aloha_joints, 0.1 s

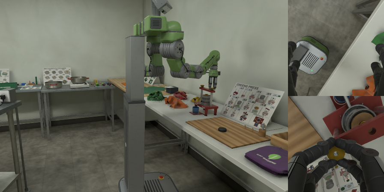R joints -34 37 35 44 110 159 76, 548 111 232, 0 -1 -100, 37 93 -1, 0, tips 20 -7 147, 18 5 146, -18 9 145, -18 -4 146. L joints 100 -12 82 46 111 158 -133, 5 618 201, 0 0 -100, 81 59 0, 126, tips 18 74 147, 18 -74 147, -18 -74 147, -18 74 147. Torso joints 750. Base. Camera -349 -1427 530, 20 95 -22, 98 -21 1
[1.751, -0.203, 1.433, 0.804, 1.941, 2.758, -2.317, 1.00, 0.018, 0.074, 0.147, 0.018, -0.074, 0.147, -0.018, -0.074, 0.147, -0.018, 0.074, 0.147, -0.587, 0.639, 0.612, 0.776, 1.921, 2.769, 1.325, 0.00, 0.020, -0.007, 0.147, 0.018, 0.005, 0.146, -0.018, 0.009, 0.145, -0.018, -0.004, 0.146, 0.750, 0.000, 0.000, 0.000]

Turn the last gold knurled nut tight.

[1.752, -0.202, 1.433, 0.803, 1.942, 2.758, -2.317, 1.00, 0.018, 0.074, 0.147, 0.018, -0.074, 0.147, -0.018, -0.074, 0.147, -0.018, 0.074, 0.147, -0.588, 0.643, 0.605, 0.779, 1.921, 2.770, 1.339, 0.16, 0.018, -0.020, 0.146, 0.018, 0.020, 0.146, -0.018, 0.021, 0.146, -0.018, -0.020, 0.146, 0.750, 0.000, 0.000, 0.000]
